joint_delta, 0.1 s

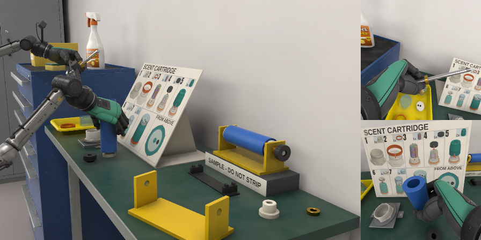R joints 13 23 13 131 35 -78 50, 526 -248 92, 29 57 -76, 89 -46 0, 40, tips 15 18 124, 22 72 125, 4 76 126, -12 74 121, -28 88 110. L joints 74 62 -48 110 69 -44 75, 630 145 243, 23 -78 -59, -97 -22 -8, 0, tips 15 -39 124, 20 -52 126, 4 -52 124, -12 -47 121, -29 -53 109. Torso joints 149. Base. Camera -20 -1241 342, 63 75 -20, 77 -64 0

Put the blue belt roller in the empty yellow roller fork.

R518551497500486439492484t502528492i499485496m501489497r500495500l500501500 L500501500501501499500500t502490497i500509497m500500501r500500500l500500500 B500500500
